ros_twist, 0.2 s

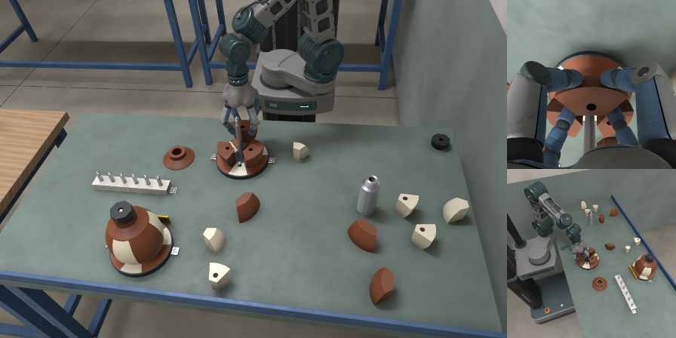R 335 -90 947, 8 1 -100, 70 71 6, 50, tips 0 -29 157, 29 0 157, 0 41 158, -41 0 157. Base. Camera 1253 166 1785, -65 -17 -74, -16 98 -9

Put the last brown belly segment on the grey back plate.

twist: {linear: {x: 0.008, y: -0.008, z: -0.026}, angular: {x: 0.00, y: 0.00, z: 0.00}}
gripper: {position: 0.036}
thumb: {thumb_x: 0.000, thumb_y: 0.000, thumb_z: 0.000}
index: {index_x: 0.000, index_y: 0.000, index_z: 0.000}
middle: {middle_x: 0.000, middle_y: 0.000, middle_z: 0.000}
ring: {ring_x: 0.000, ring_y: 0.000, ring_z: 0.000}
cmd_vel: {linear: {x: 0.000, y: 0.000}, angular: {z: 0.00}}
